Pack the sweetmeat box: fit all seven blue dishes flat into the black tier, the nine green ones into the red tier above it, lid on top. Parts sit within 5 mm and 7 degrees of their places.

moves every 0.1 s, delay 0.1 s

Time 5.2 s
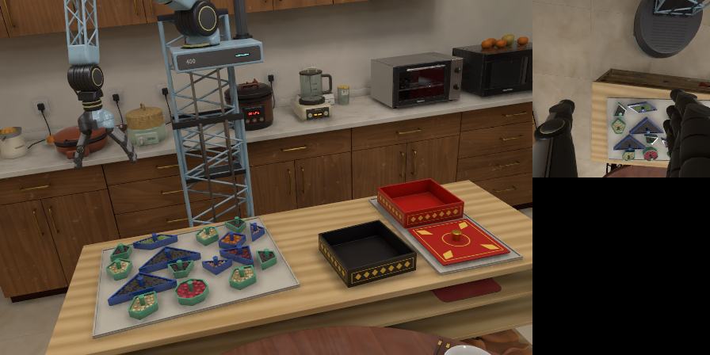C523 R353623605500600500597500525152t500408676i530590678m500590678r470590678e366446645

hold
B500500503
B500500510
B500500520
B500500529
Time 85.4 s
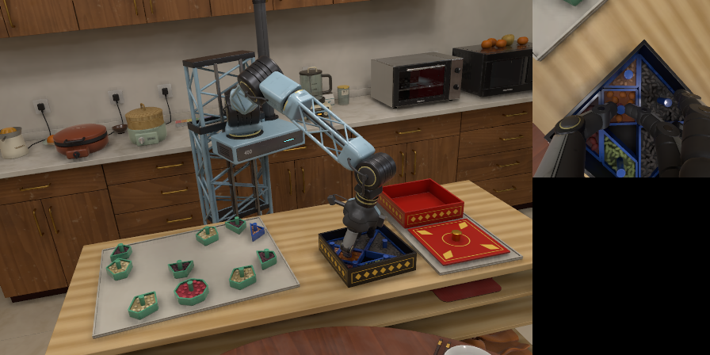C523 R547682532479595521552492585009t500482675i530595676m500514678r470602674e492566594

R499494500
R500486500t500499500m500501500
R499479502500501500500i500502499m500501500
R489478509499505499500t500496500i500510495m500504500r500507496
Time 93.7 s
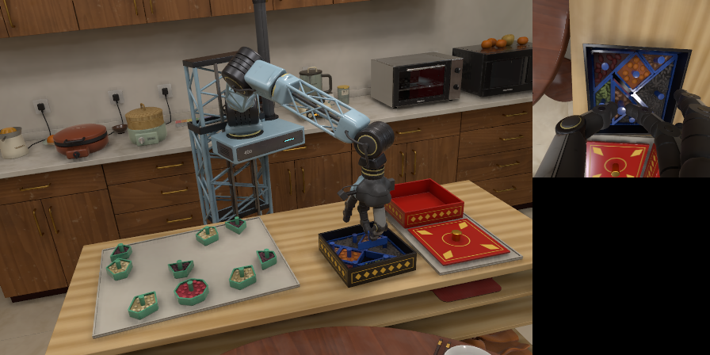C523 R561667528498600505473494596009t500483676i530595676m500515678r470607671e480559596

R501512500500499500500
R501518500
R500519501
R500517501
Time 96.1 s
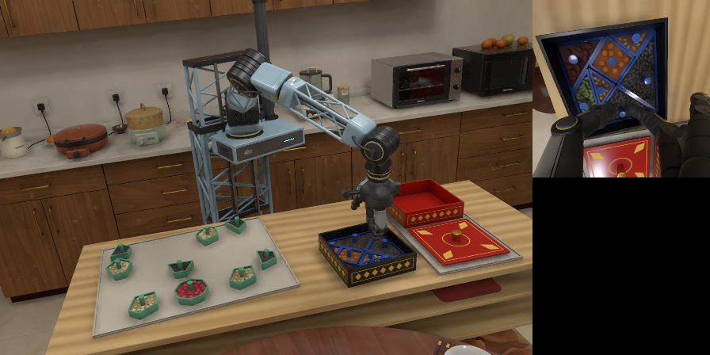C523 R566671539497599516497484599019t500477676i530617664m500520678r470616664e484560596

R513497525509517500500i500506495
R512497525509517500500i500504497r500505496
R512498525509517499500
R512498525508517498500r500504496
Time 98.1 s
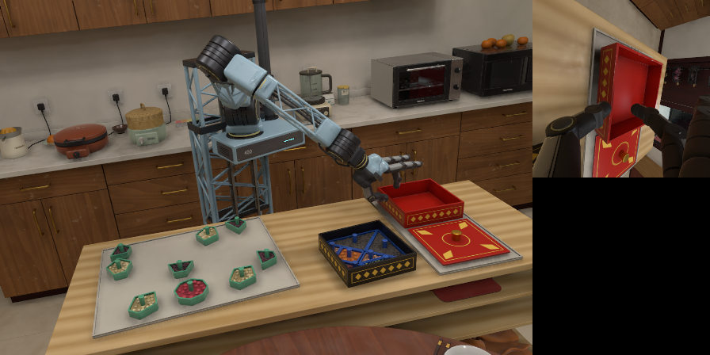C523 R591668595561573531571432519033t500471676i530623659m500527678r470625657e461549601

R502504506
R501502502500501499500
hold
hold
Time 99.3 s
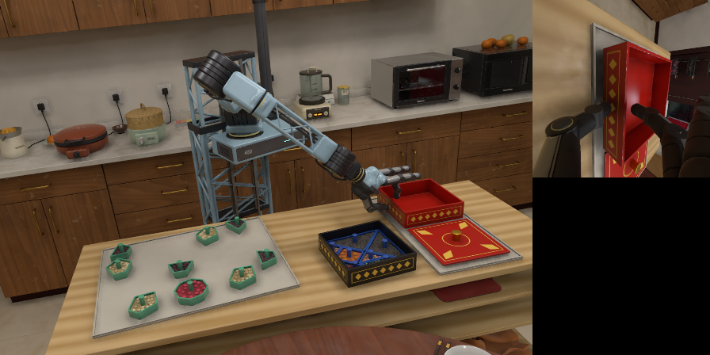C523 R592681598565570529570430513033t500471676i530623659m500527678r470625657e459559595

R500508500
hold
hold
Rt500504500i500502498m500497500
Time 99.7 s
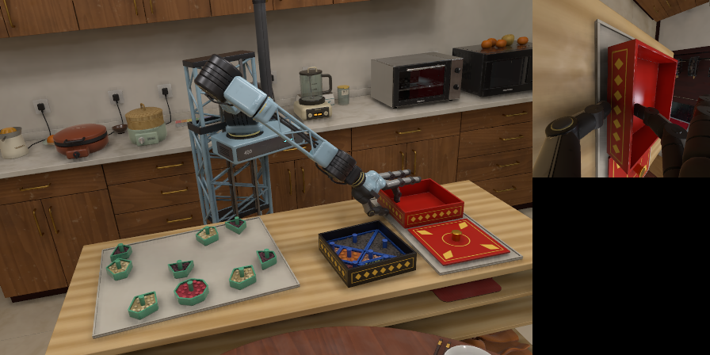C523 R592684598565570528570430513033t500471676i530623659m500527678r470625657e459562593

Rt500505500m500495500
Rt500505500
Rt500505500m500495500
Rt500505500m500495500
Rt500505500
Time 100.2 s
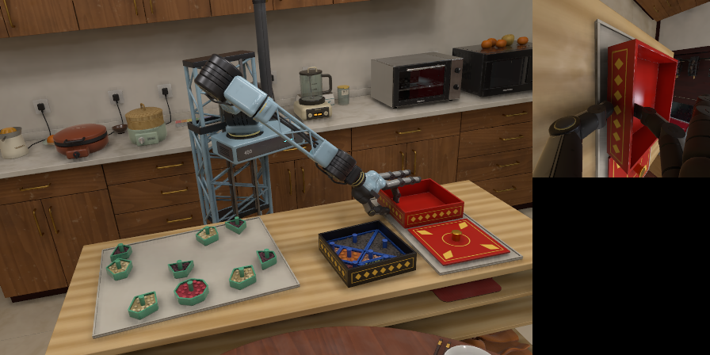C523 R592684598565570528570430513023t500476676i530622659m500522678r470625657e459562594

Rt500502500m500495500
R500500500t500499500m500495500
Rt500499500
Rm500495500
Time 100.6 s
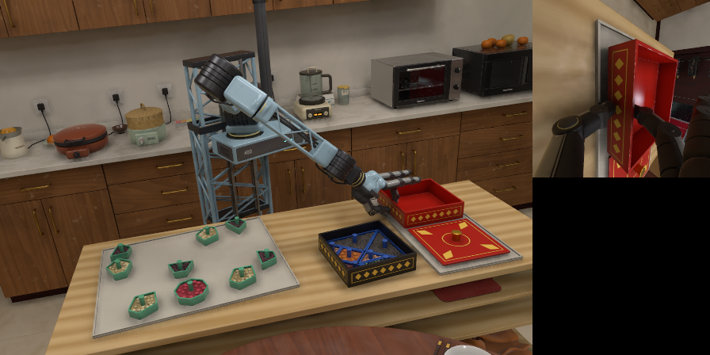C523 R592684598565570528570430513015t500478676i530622659m500516678r470625657e459562594

Rm500495500
Rt500510496i500501499m500486494r500497503
Rt500520491i500498502m500473485r500493506
Rt500528487i500494505m500463477r500493506
Rt500524489i500492506r500492506
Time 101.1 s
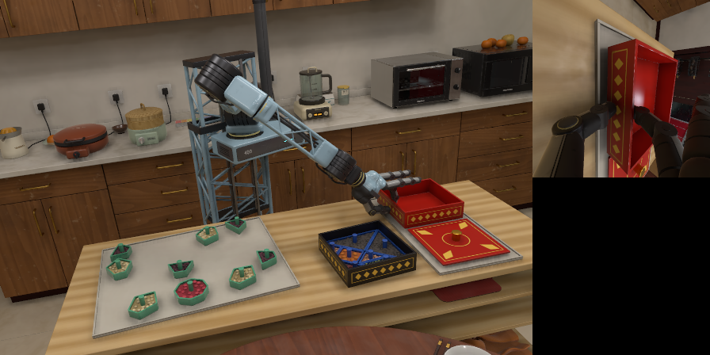C523 R592684598565570528570430513007t500481675i530621661m500512678r470622659e459562594

Rt500523490i500491506m500463477r500492506
Ri500494504r500492506
Ri500498501r500492505
Rr500492505
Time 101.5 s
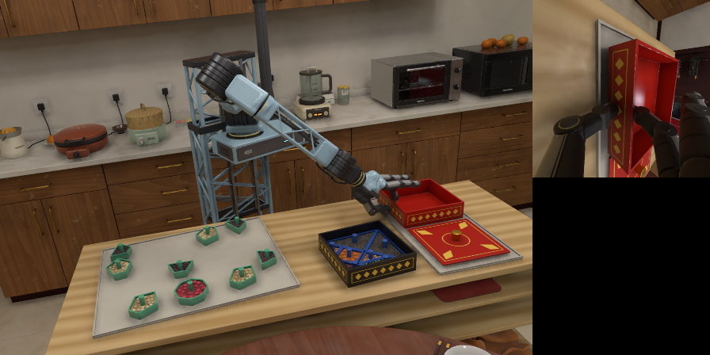C523 R592684598565571528571431513005t500484674i530607671m500512677r470613666e460561594

Ri500503498m500462476r500492505
Rr500492505
Rr500492504
R500498500
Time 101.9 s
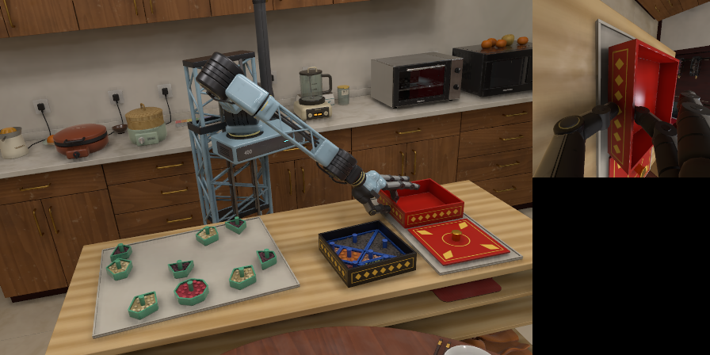C523 R592684598564571528571431513005t500484674i530604673m500512677r470603672e460560594

hold
Rt500521490r500496501
hold
R500497500
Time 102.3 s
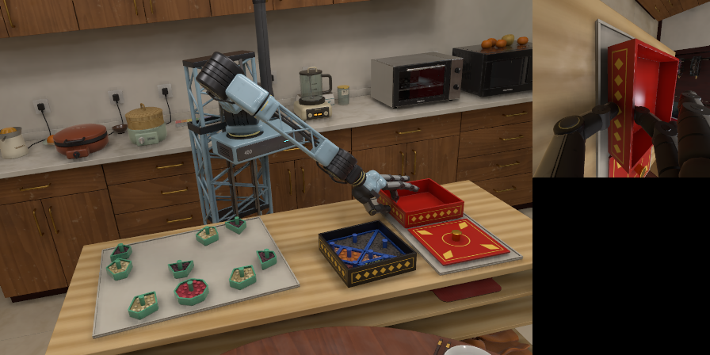C523 R592684598564571528571431513005t500484674i530604673m500511677r470596676e460560594

R500489500
R499479500
R496468497
R491460492
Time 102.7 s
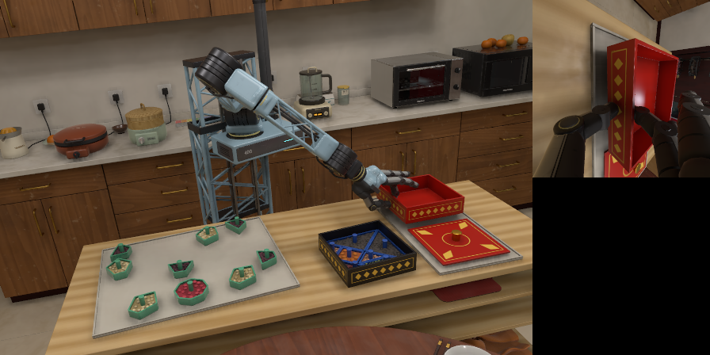C523 R592678598564571528571431513005t500484674i530604673m500512678r470594676e460557596

R482463482500499498500
R473472472
R467481464501499498500
R465487463501499497500
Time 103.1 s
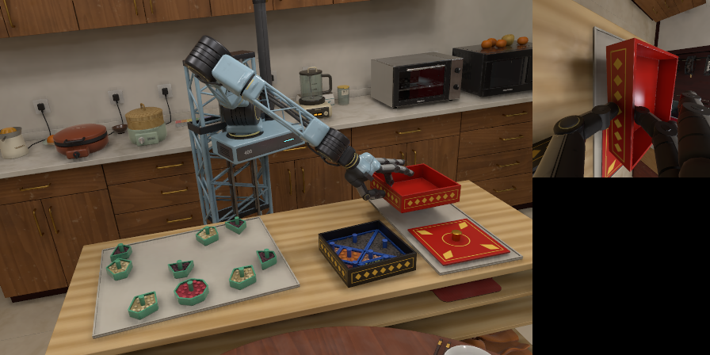C523 R584664588564571528571431514005t500484674i530604673m500511678r470594676e452548602

R465493462501499497500e473512499
R465496462501499498500e477513498
R465497462500499498500e478515497
R464499462500499498500t500521491m500461475
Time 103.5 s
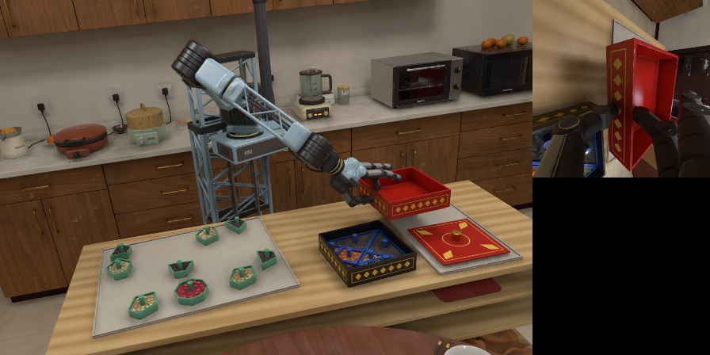C523 R570661571564571530570430515005t500484674i530604673m500512678r470594676e442551602

R464500462500499498500
R466500463
R465499463501499498500
R465499462501499498500
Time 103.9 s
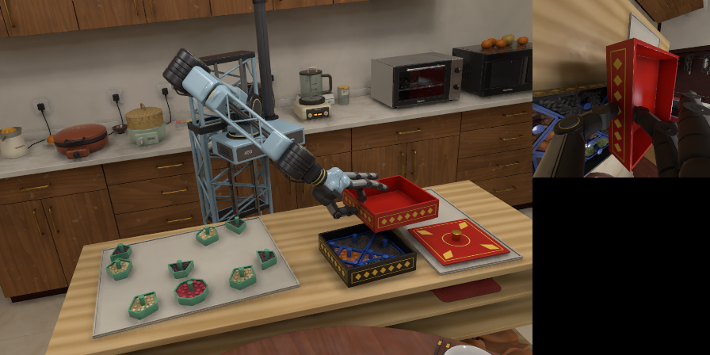C523 R555661555565570530569430516005t500484674i530604673m500511678r470594676e434556601

R465500462500499498500
R465501463500499498500
R467503465
R472506469
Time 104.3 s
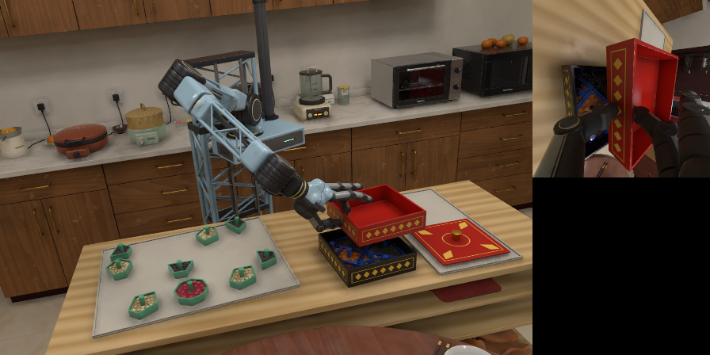C523 R540661538565570532568429517004t500483674i530604673m500511678r470594676e430564598

R480509478500499499500
R488512487
R495508494
hold
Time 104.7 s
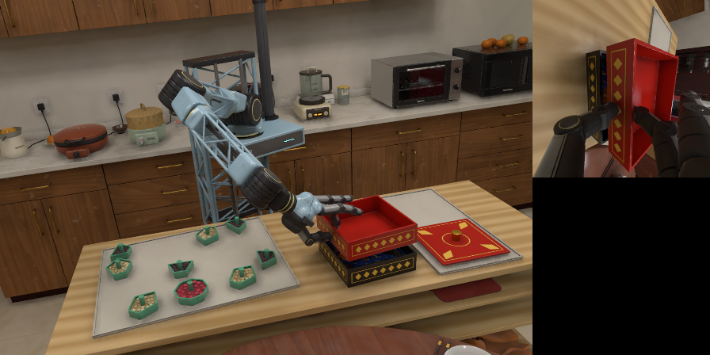C523 R532666529564570532568429518004t500483674i530604673m500511678r470594676e429571595

Rt500520491m500461473
R500498501500500498500
R500499500501500497500
hold
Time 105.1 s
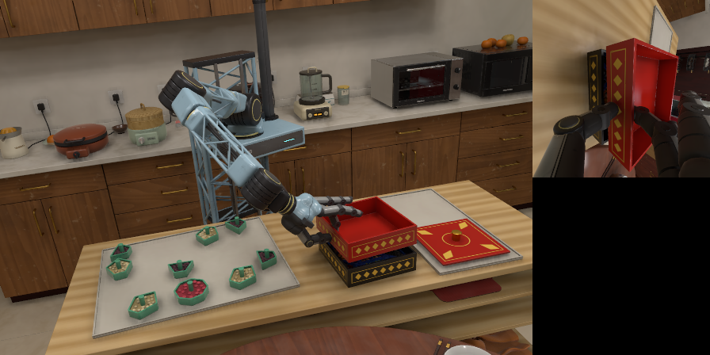C523 R532666529564570532568429518005t500483674i530604673m500511678r470594676e429572595

hold
R500502501500502498500
R500506501500503499500
R500507501500503499500
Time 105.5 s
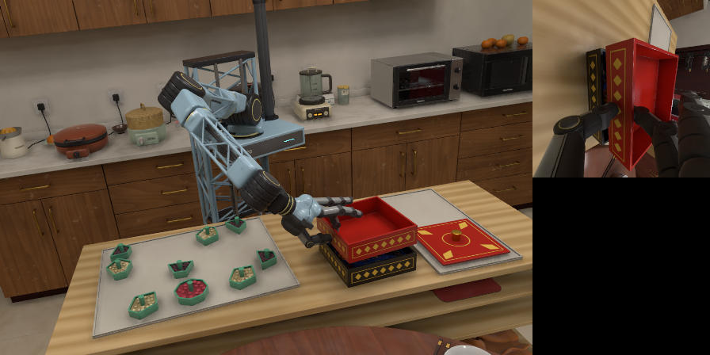C523 R533667529565569531568428516004t500483674i530605673m500511678r470594676e429572595

R501506500
R500505500
R500505500
R500505501
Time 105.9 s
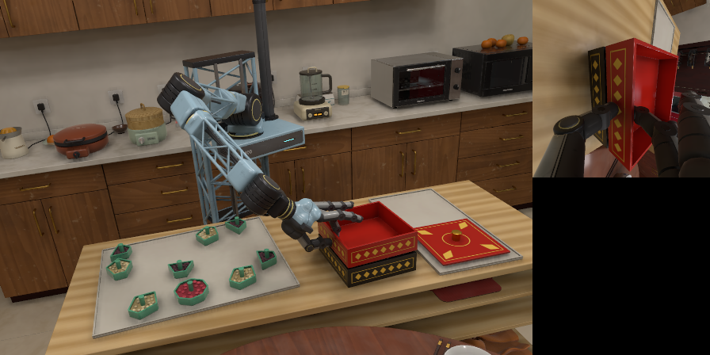C523 R533671529566569530568429515004t500483674i530605673m500511678r470594676e428573595

R500505501
R500502500501501499500
R500502500
hold
